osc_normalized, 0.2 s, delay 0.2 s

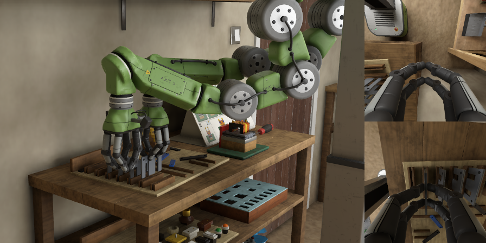R 416 278 98, 0 0 -100, 100 7 0, 0, tips 19 -5 145, 18 9 146, -18 8 146, -18 -6 146. L 332 497 136, -1 0 -100, 0 100 0, 0, tips 18 7 146, 18 -6 146, -18 -7 146, -18 6 146. Base. Camera -519 1406 536, 58 -79 -22, -80 -59 2

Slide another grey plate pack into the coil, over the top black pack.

[-0.002, 0.001, 0.002, 0.000, 0.000, 0.000, 1.00, 0.000, 0.000, 0.000, 0.000, 0.000, 0.000, 0.000, 0.000, 0.000, 0.000, 0.000, 0.000, 0.000, 0.000, 0.000, 0.000, 0.000, 0.000, 1.00, 0.000, 0.000, 0.000, 0.000, 0.000, 0.000, 0.000, 0.000, 0.000, 0.000, 0.000, 0.000, 0.000, 0.000, 0.000]
